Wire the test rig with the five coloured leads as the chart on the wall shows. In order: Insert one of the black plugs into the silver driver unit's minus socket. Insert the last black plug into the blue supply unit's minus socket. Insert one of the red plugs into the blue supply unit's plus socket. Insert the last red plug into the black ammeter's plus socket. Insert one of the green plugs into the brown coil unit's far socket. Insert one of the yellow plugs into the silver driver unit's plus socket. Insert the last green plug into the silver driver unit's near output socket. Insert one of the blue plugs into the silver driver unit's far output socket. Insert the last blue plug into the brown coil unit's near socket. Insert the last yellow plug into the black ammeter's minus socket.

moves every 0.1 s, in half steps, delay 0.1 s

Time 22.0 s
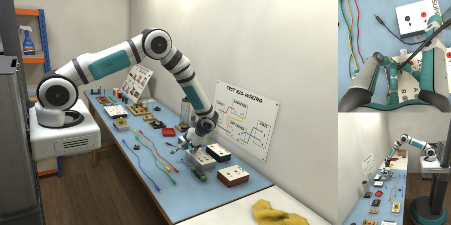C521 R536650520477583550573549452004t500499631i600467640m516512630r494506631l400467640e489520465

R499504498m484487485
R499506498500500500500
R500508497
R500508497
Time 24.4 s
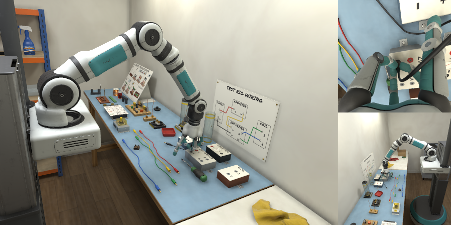C521 R537652519496600509581508441003t500498632i599468641m515511629r493505632l411471645e480515477

Rt500511489m492498496r510491491
Ri501499499m492497496l500499500
Rt500505493i504498497m493498498r507495494l493498497
Rt500493498m495501501r501503498l484495491
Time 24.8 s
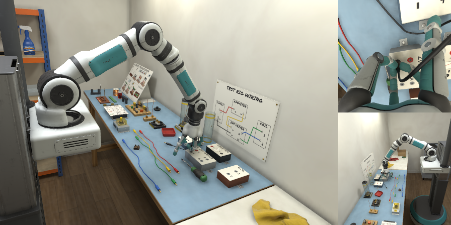C521 R537652519496600509580509441003t500498632i599468641m515511629r493505632l411471645e480515477

Rt500485501i511497492m496503503r497508501
Rt500486501m496504503r497509501l487496491
Rt500490502i506498495m497503503r497509502l488496491
Ri504499497r499508501l491497492
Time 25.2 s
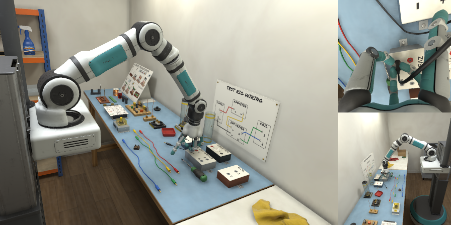C521 R537652519496600509581509441017t500484632i606466635m514513632r489511632l395466636e480515477

R499500496i504498497m496503501r500506501
R501496494m495502500r501502500
R506484492i504498496m495502499r501499500
R514474491r501497500
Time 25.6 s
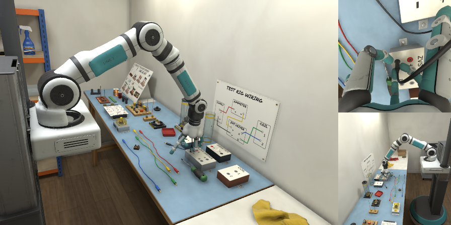C521 R537652519496600509581509441022t500482633i609464632m512516634r489517633l388464629e480515477

R510478494
Rm501498499
hold
Rt500502500m501496500r501498500
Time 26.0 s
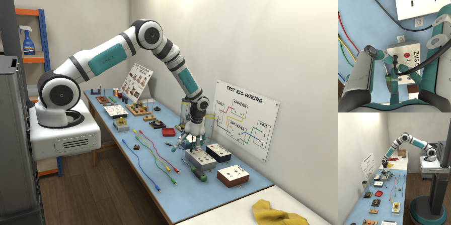C521 R539649518496600509580509441020t500482633i611464631m509516633r490515633l388464629e480514475

Rt500505500i502500498m498495500r503496500
Rt500505500r503496500
Rt500505500m497495500r503495500
Rt500505500m497495500r503495500
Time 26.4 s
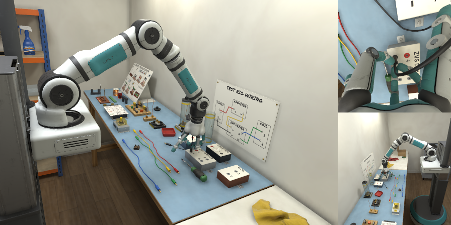C521 R539649518496600509580509441011t500487633i610464632m508511633r492511633l388464629e480514476

Rt500505500m497496500r503495500
Rt500505500m496495500r504495500
Rt500500499m495495501r501500499
Rt500504497m497497497r504496496
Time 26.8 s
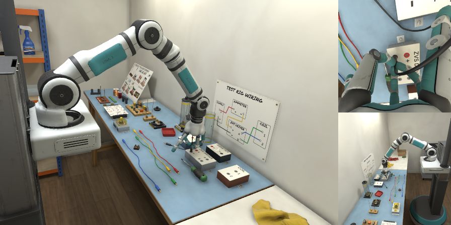C521 R539649518496600509580509441004t500490634i610464632m506507635r493508635l388464629e480514476

Rt500510492i500500499m494493492r508491491l502501502
Rt500516487i497501502m491489487r511488488l504501504
Rt500513490i495502504m492490490r508490491l506502505
Rt500513489i495501504m492490489r509490490l506502505
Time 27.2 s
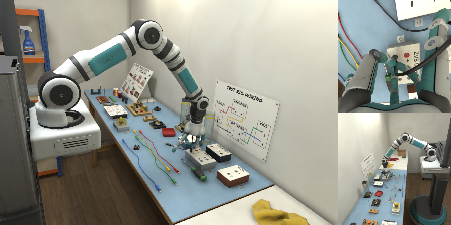C521 R539649518496600509580508441002t500491633i606466636m506507634r494507633l390464631e480514476

Rt500514488i497501502m491489488r509489489l506502505
R499502498t500515487i499500501m490488487r510488488l506502505
Ri499500501l506502504
R497506497l506502504
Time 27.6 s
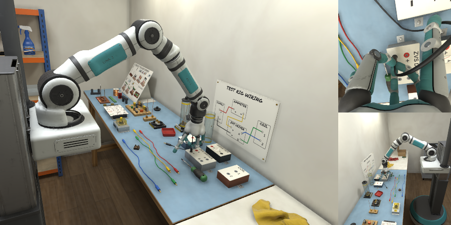C521 R539649518496600509580508441002t500491633i599468641m506507634r494507633l397467637e480514476

R497514497l507502504
R496522498l507502504
R497526497l507502504
R498530494l506502503
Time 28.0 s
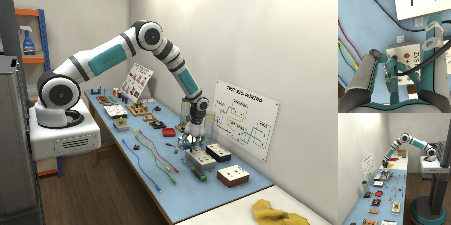C521 R539650518496600509581508441002t500491633i600467640m506507633r494507633l405469642e480515476

R499532498498500501500l506502503
R498534501
R494536499
R493536498
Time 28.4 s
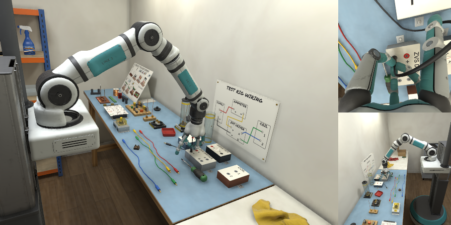C521 R539650518497600509581508441002t500490632i600467640m506506632r494506632l411471645e481516476

R493538498
R496538498
hold
hold
R496520498t500514490i501500499m491490491r509490491l498499499
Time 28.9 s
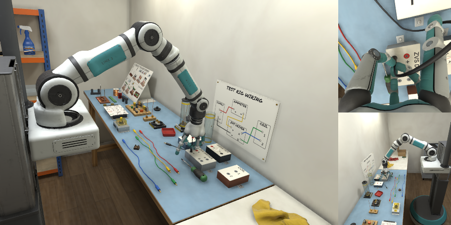C521 R539650518497600509581508441002t500490632i600467640m506506631r494506631l411471645e481516476

R496506498t500506495i506498495m496497496r504497496l489497494
R496504498t500495499i507498495m502505500r498505500l484495491
R496502498t500498501i509497493m500503501r499503501l482494488
R497488497t500494502i509497492m503506502r497506502l485495489
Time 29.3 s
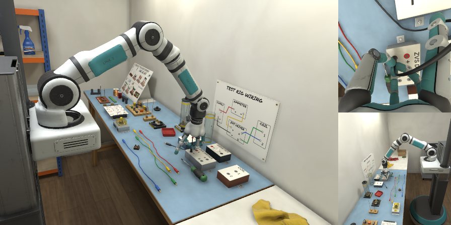C521 R539651518496600508580508441003t500490631i604466637m506507631r494507631l403469641e480515476

R498470494t500493501m505509502r495507502l490497492
R494450490t500491500m507510501r494509501
R488434479500496500500t500490500i504499496m507509500r493509500
R475416464502486499500t500489500i503499498m507509500r493509500
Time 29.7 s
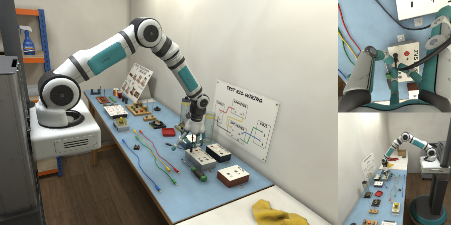C521 R538645517496600508581508441020t500482632i609464632m510515633r490514632l388464630e478511475

R463410458500472497500t500491500r494508500
R452430486499452496500i504499496
R444460521497438497500i503499497
R447486542497432497500
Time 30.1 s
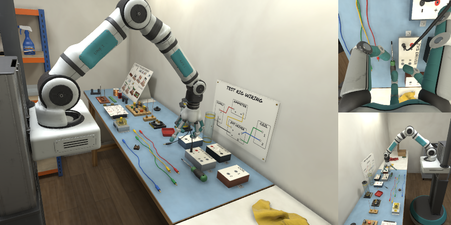C521 R531628511497600508592506460042t500471632i611464630m517523633r483523632l387464629e468496468

R456498550498432494500i501500500
R463506549497432497500
R464506548497432497500i499500501
R466510547499432498500
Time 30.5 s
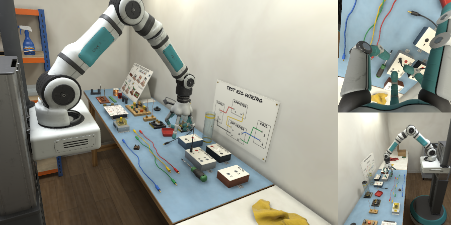C521 R521626522497600504599502512044t500470632i614463628m517524633r482525632l387464629e462495474

R468512545499434498500
R470518546499434498500
R472526544499432498500
R475538542499432498500
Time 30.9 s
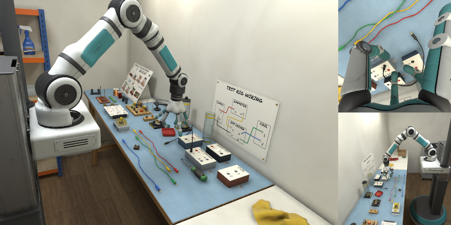C521 R513630533498600500580502560044t500470632i612463630m517524633r482525632l387464629e460498481

R481552539499432498500
R489570533498432501500
R495580525498438501500
R498570517500462500500
